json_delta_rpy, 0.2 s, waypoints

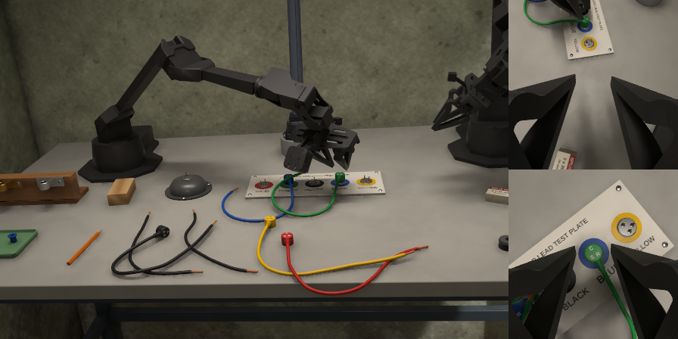R 230 93 50, -40 29 -87, 57 82 1, 36. L 254 300 142, -19 -65 -74, -97 25 3, 36. Camera 1382 81 511, -92 -14 -37, -11 99 -9

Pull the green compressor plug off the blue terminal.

{"right": {"position": {"x": 0.5, "y": -0.3, "z": -14.3}, "rotation": {"roll": -0.1, "pitch": 0.2, "yaw": -0.3}}}
